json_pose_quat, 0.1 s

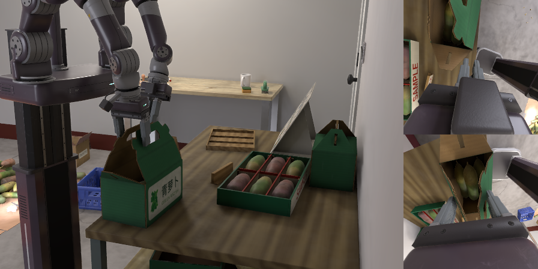R 460 -185 232, -3 17 -99, -98 -18 0, 70. L 360 13 233, 7 -42 -91, -99 -17 1, 12. Base. Camera 1286 -1143 599, -51 82 -27, 84 53 2
{"right": {"position": [0.460, -0.185, 0.232], "rotation": [0.054, -0.764, 0.640, 0.066], "gripper": 0.070}, "left": {"position": [0.360, 0.013, 0.233], "rotation": [0.141, 0.748, -0.628, 0.163], "gripper": 0.012}, "base": [0.000, 0.000, 0.000]}

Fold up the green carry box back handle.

{"right": {"position": [0.462, -0.186, 0.225], "rotation": [0.055, -0.764, 0.640, 0.067], "gripper": 0.062}, "left": {"position": [0.372, 0.057, 0.213], "rotation": [0.157, 0.743, -0.624, 0.184], "gripper": 0.017}}
